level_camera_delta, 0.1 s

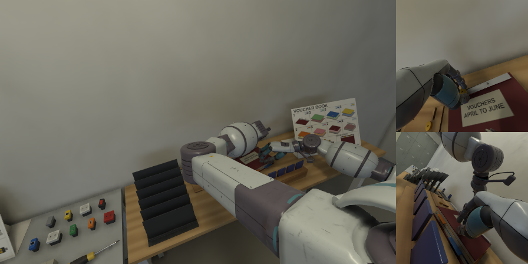R 301 755 800, -57 81 14, -79 -58 18, 5, tips 21 46 153, 33 71 155, 9 72 154. L 179 756 874, -2 100 0, 63 1 -78, 11, tips 28 -42 152, 33 -76 154, 7 -71 153. Base. Camera 822, -6 55 83, 99 10 0

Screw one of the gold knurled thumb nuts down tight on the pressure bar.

R499508500500500500513t500486502i501500501m500500500 L500501502500512499489t493474490i498515495m501507497 B500500500
